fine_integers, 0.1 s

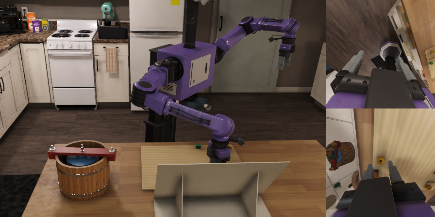R 514 -425 946, 0 0 -100, -86 52 0, 44. L 487 325 1222, 0 0 -100, 0 -100 0, 94. Base. Camera 962 -1398 1695, -55 73 -41, 79 61 3
51413,-42547,94627,-15402,27347,2,4352,48671,32505,122250,31415,-30,6,9400,0,0,0

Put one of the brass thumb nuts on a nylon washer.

51278,-42529,94685,-15404,27352,-13,4352,48654,32503,122253,31422,-30,9,9400,0,0,1
